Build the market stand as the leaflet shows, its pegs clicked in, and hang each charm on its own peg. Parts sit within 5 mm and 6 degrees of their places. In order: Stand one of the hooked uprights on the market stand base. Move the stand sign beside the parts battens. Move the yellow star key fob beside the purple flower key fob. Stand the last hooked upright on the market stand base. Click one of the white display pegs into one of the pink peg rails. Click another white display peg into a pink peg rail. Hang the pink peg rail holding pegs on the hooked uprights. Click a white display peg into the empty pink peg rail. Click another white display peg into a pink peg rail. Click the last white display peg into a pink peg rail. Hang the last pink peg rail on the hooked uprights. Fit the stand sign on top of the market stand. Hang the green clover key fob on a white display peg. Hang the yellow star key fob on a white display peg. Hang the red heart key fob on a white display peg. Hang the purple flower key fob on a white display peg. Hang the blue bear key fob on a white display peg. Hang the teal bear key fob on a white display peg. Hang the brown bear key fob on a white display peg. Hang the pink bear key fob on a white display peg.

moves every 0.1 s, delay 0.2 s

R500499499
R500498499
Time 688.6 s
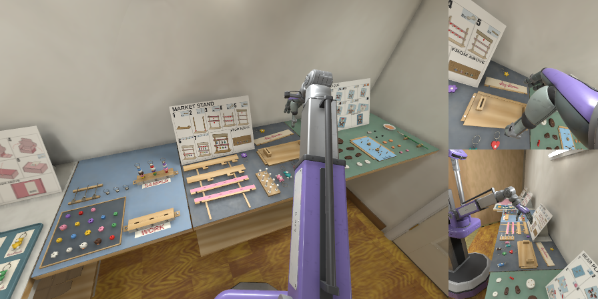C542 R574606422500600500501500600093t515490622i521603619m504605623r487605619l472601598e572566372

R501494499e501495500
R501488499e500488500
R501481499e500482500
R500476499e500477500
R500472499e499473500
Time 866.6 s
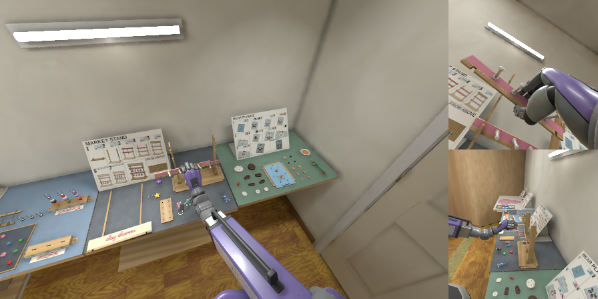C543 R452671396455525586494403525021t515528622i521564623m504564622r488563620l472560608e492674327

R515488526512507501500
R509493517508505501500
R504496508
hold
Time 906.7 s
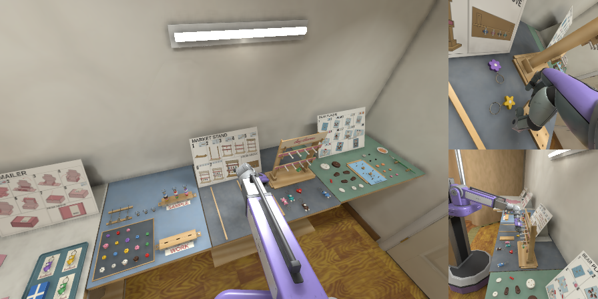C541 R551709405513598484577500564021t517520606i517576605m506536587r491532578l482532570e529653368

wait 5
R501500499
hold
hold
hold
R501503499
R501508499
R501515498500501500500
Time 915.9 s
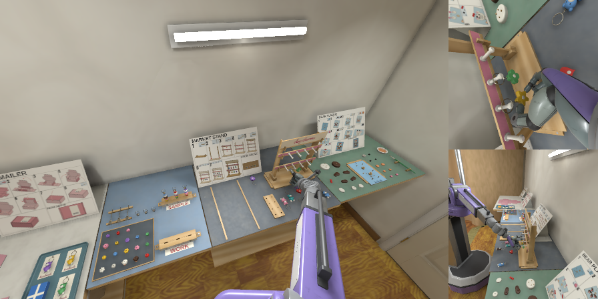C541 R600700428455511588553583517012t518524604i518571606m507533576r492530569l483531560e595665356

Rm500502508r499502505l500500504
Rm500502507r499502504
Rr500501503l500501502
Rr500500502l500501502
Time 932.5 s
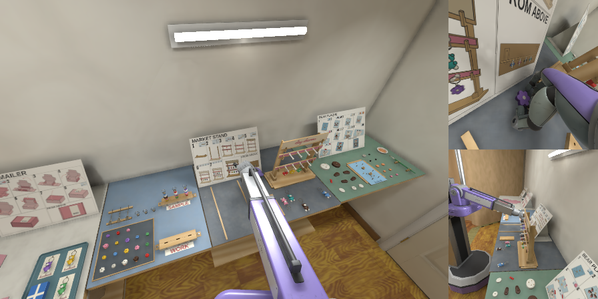C541 R546721430500600500575500566018t516522604i517574605m506537587r492531578l482532570e531664385

Rt500499500i500499500
Rt500501499i500497498m500499498r500500498l501500499
R500499499m500498496r500499496l502499496
R501496499t500503499i500496499m500498496r500499496
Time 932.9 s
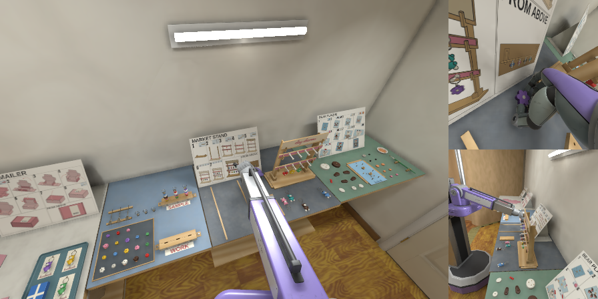C541 R546721430500600500575500566014t517524604i517571605m506537586r492531578l482532570e531664385

R502492496501502502500t500503499m500498496r500499496l501499496
R505487490501504505500i500498500m500498496r500499496l501500497
R508484482502508510500m500499496r500499496
R513482475502512515500
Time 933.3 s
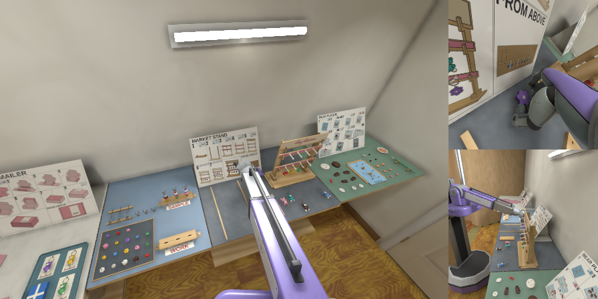C541 R546720429498600500576501565012t517525604i517570605m507534582r492530574l483531565e531662384

R517482472503516518500r500500497
R520482472503518520500t500502500
R521484474503520520500
R522486477503521519500
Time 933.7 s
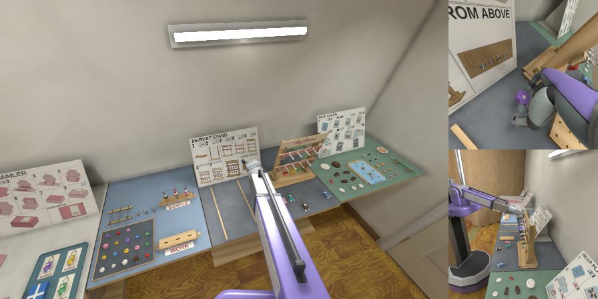C541 R551713420479598506585515551012t517525604i517571605m507533578r492529571l483531563e539655376

R523487481502521519500
R524488483502521519500
R525489486502522519500
R525489487501522518500
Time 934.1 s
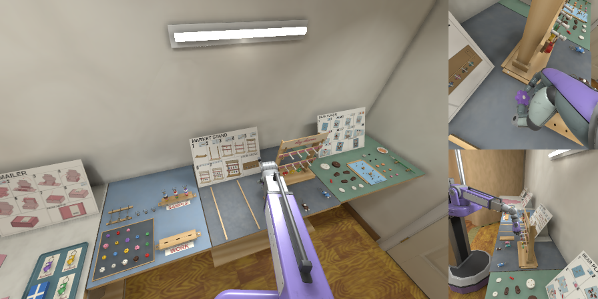C541 R558707412457589519589537528012t517525604i517571605m507533578r492530571l483531563e552649368

R525490490501522518500
R525491491501521518500
R526492493501521519500
R526492494500521519500
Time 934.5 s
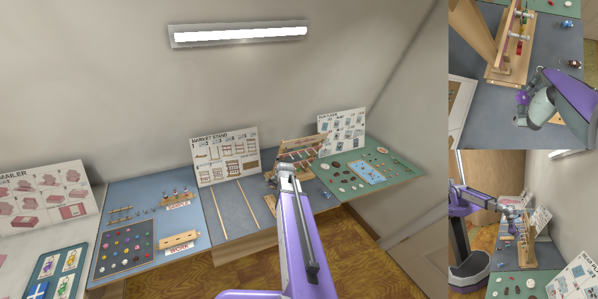C541 R567703408445576535581558503012t517525604i517571605m507533578r492530571l483531563e565645363

R527493496500522519500
R526494497499521519500
R527494499499521520500
R527494500499520520500
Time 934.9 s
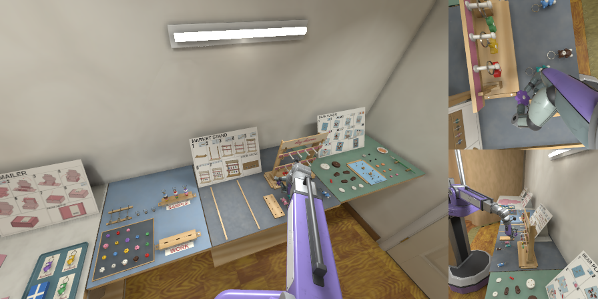C541 R577700407440560553561577482012t517525604i517571605m507533578r492530571l483531563e578644359

R528495501499520520500t500503499i500496499
R528496503499519520500i501496499m500500499
R528496505499518521500m500500498r500500497l501500500
R529497506498518522500l501500499
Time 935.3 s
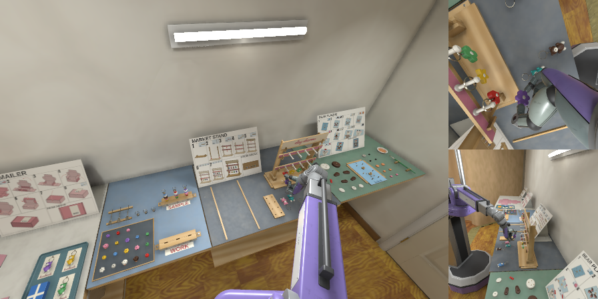C541 R588697408443545568531589467012t517525604i517570605m507533578r492530571l483531563e592645358

R529497507498517523500
R529498508498517523500
R529499510498516524500
R530500511498515524500
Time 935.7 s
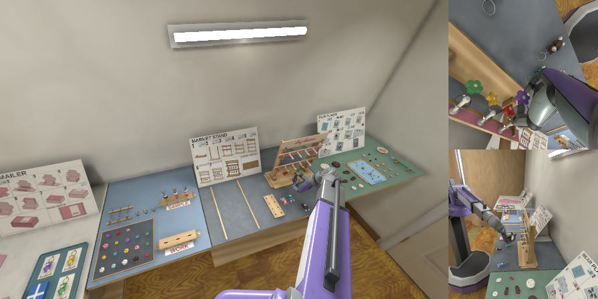C541 R599696411449531581495592462012t517525604i518570605m507533576r492529569l483531561e607648359

R530500513499513525500
R531501515499512525500
R531502517499511526500
R531504518499510527500
